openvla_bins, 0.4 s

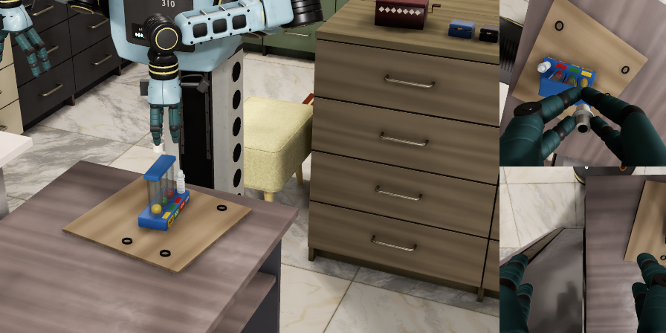R -510 -225 1825, 0 88 47, 91 19 -36, 112, tips 19 -66 131, 19 66 131, -19 66 131, -19 -67 131. L -173 -65 1732, 0 89 46, 0 46 -89, 0, tips 19 5 131, 19 -8 131, -19 -15 131, -19 15 131. Base. Camera 979, 0 -88 -47

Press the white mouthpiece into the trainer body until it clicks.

128 128 128 128 128 128 255 128 128 128 128 128 128 128 128 128 128 128 128 145 114 175 127 77 100 0 128 128 128 128 128 128 128 128 128 128 128 128 128 128 128
